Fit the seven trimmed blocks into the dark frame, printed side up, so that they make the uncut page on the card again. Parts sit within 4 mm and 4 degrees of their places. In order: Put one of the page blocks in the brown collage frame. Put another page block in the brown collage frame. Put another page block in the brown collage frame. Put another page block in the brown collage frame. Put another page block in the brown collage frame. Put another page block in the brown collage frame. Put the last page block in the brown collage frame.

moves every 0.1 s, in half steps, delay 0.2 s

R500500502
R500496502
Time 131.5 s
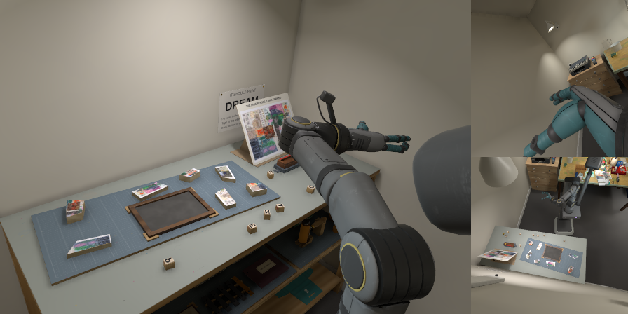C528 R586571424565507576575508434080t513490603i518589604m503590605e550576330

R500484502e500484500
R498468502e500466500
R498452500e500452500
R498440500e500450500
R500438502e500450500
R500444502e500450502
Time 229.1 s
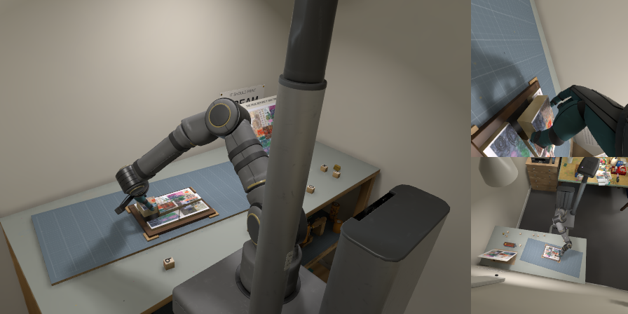C528 R440666478540587529441500581036t513507604i512574605m505537553e501576439

Rt500513499i501487500
R500498500i501488500
Ri501486499
Rt501515499i501485499
hold
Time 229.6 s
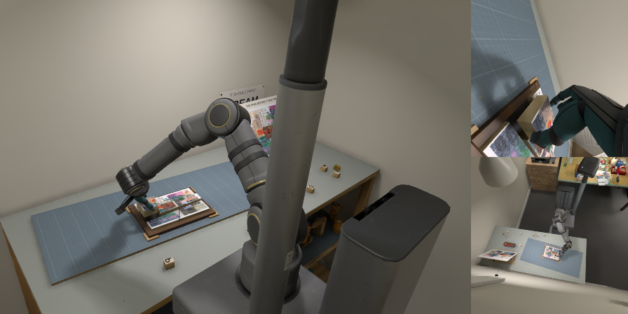C528 R440666477540587529441500581036t513507604i513574606m505537553e501576439

hold
Rt501513499i500488500
R502500502t501512499
Ri501489500
Ri501487500
Rt501513499i501486500
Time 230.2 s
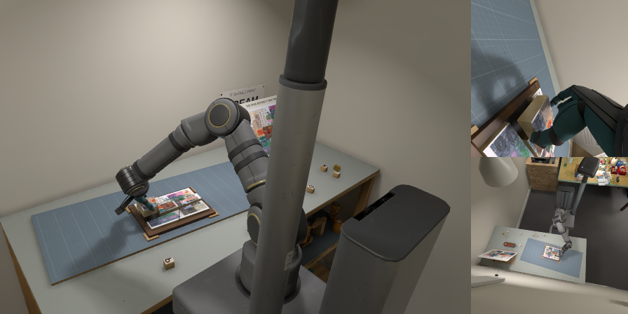C528 R441666478540587529441500581036t513507604i513574605m505537553e501576439

hold
hold
R504504502502500502500t501515499i501484499
R506508502502498502500t501516499i501483499
R504512502502498502500
R502512502i501484499
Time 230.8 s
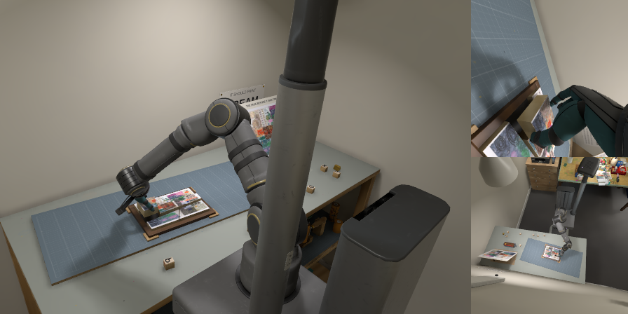C528 R441667478539587530441499581036t513507604i513574606m505537553e501576439

R502514502
R502514502
R502514502t500515499i500486500
R502514502e500512508
R504514502
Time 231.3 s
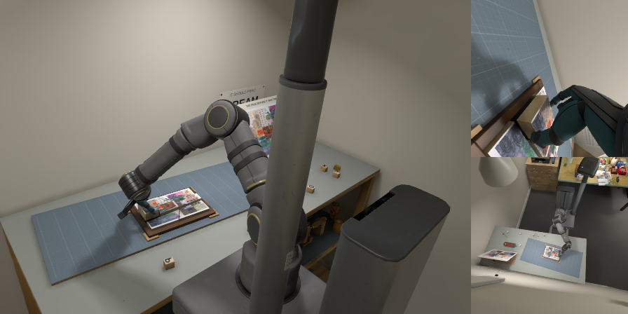C528 R441670478539587531441498580036t513507604i513574606m505537553e500577440

R504514504t501517499i502482499
R502512502t501521498i502478498
R502512502t501522497i502477497
R502512500t501523496i502476497
R502510500
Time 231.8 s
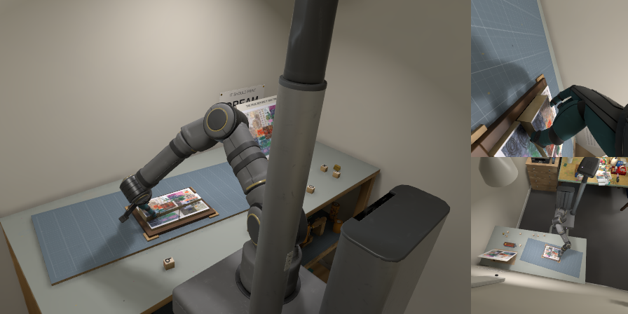C528 R442674479539587531441498580036t513507605i513574606m505537553e500580441

R500506500t501522497i502479498
Rt501520498i501481499
Rt501517499i501484499
Rt501515499i501486499
Rt501514499i501487499
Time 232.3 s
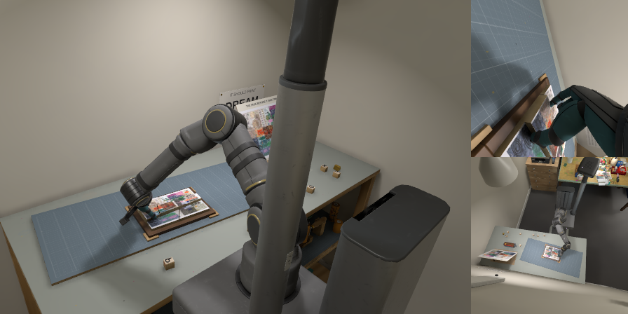C528 R442675479539587531441498580036t513507605i513574606m505537553e499580442

Rt501515499i501486499
hold
Rt501514499i500486500
hold
Rt501510499i500491500
Rt500503500i500497500
Rt500499500i501500500
Rt500499500i501501500
Rt500498500i501501500
Rt500498500i500502500
Rt500493500i500506500m500500501
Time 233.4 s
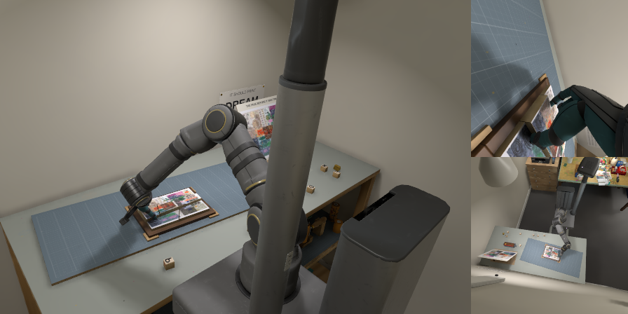C528 R442675478539587531441498580039t513505604i513576605m505537553e499580442

Rt500493500i500506500m500499505
Ri500503500m500499506
Rm500499506
Rm500500505
Ri499500500
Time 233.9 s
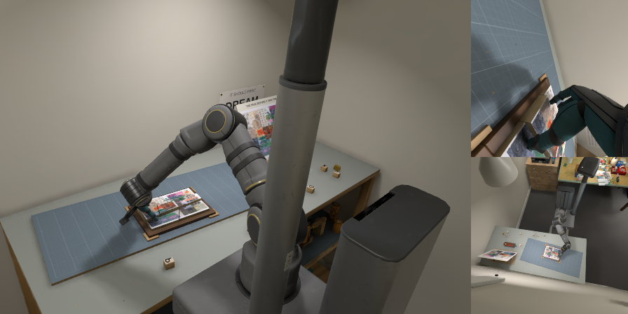C528 R442675478539587531441498580049t513498604i513582605m505536558e499580442

R502496500
R502478500
R502458500t500497500i500503500
R502436500t500492499i500507499
R504422498
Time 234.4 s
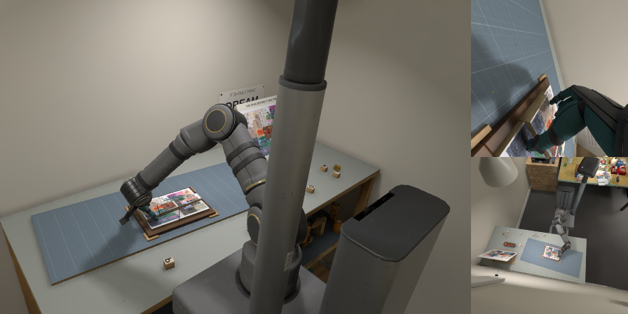C528 R442673478539587531441498580049t513497604i512582605m505536562e500578441

R506410492i500504499e534448474
R514406484e540444468
R524408468498500500500e546438456
R538418450498500502500e548434442
R552444428
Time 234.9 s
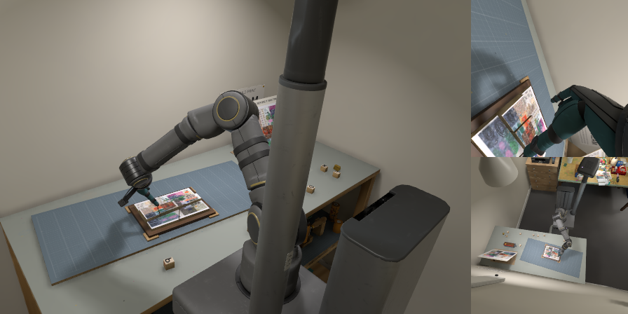C528 R443656477538587531440498580060t513490603i512588604m505536562e506569436

R558472418498500502500
R552492428
R540500448
R522502472498502500500
hold
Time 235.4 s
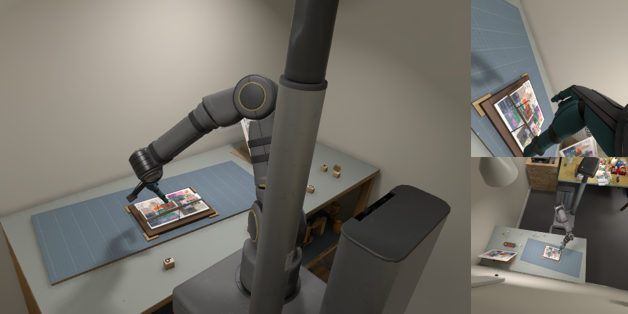C528 R454645461536588530440497580061t513489603i512589604m505536562e517554419

hold
hold
hold
hold
hold
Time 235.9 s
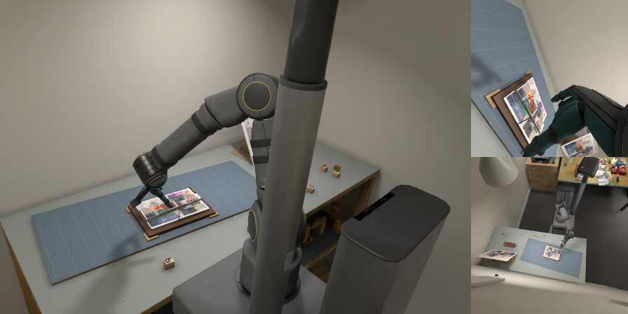C528 R456645458537588529441498580061t513489603i512589604m505536562e517553417

hold
hold
hold
hold
hold
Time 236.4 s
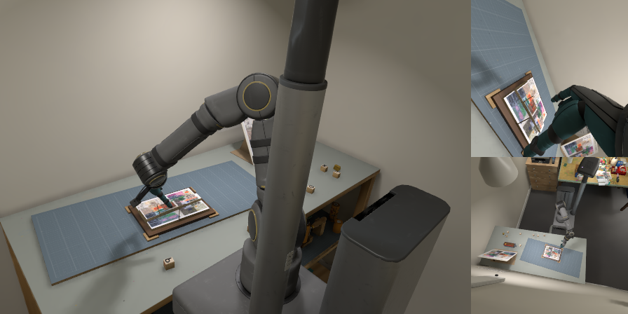C528 R456645458537588529441498580061t513489603i512589604m505536562e517553417

done
